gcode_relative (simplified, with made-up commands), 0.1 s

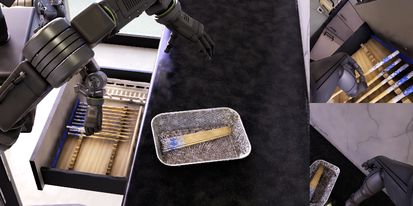R 508 -34 659, -1 0 -100, 98 -17 -1, 81, tips 13 -10 103, 18 89 104, 3 90 105, -11 90 102, -24 88 86. L 216 244 57, 1 5 -100, 20 98 5, 0, tips 14 -31 90, 16 -46 92, 5 -38 54, -8 -35 48, -18 -34 43. Base. Camera 371 -892 1362, 5 70 -71, 100 -6 1

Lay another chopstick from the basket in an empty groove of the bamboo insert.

T2 G91 G1 X-0.6 Y-3.2 Z-5.9 A0.2 B0.5 C1.0 S0.4
